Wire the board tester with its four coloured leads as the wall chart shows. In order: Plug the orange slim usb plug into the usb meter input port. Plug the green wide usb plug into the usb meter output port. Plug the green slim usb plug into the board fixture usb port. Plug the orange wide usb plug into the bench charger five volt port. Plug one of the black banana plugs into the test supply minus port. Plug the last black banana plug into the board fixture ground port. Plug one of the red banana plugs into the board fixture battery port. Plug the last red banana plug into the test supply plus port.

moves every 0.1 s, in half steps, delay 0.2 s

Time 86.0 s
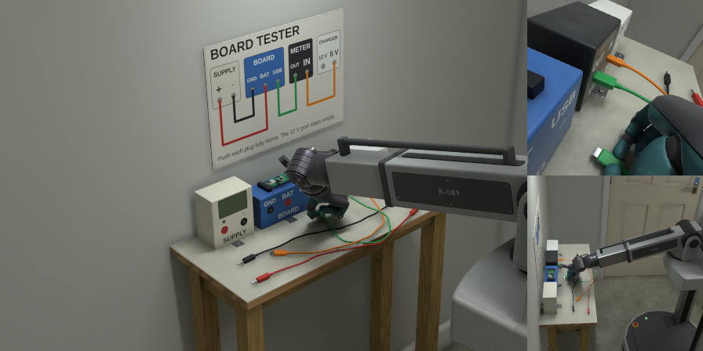C528 R530760686480596517581507558000t518536605i519557604m507533577r492529570l482531562e537704642

R506506492493494496500
R503510497
R502514501498500499500
R501514502
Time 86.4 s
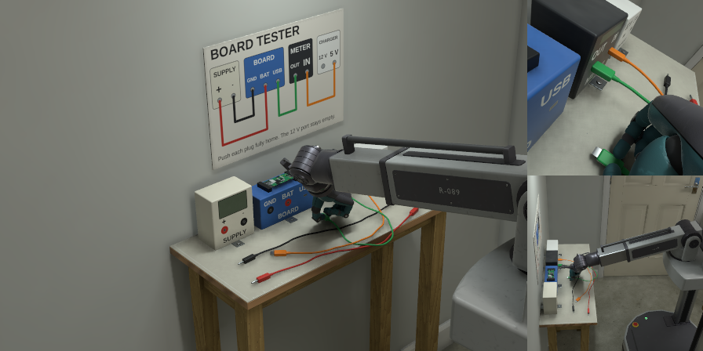C528 R532761684483598510578507563000t518536605i519557604m507533577r492529570l483531563e538704642

hold
R501508502
Rr499500498
Rt500503498i501495498m500500499r499500497l501500499
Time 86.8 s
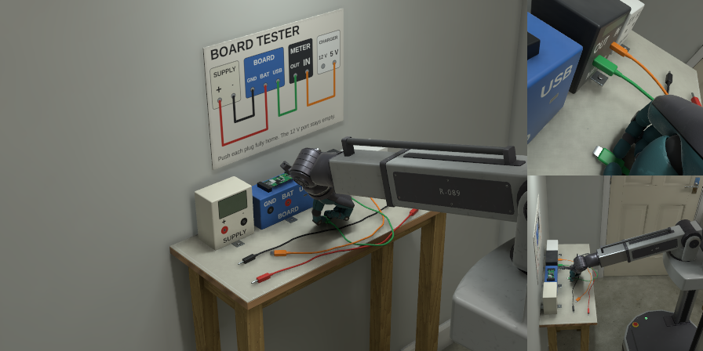C528 R532762684484598509578507563000t519536604i519558604m507533578r492529570l483531563e538705642

R501506502m500500497l501500498
R501504502i501496498r500500497
R502496499t500501499i500499499m500499500r501500500l500500501
R504488499t500499500i500501500m500500502r500500502
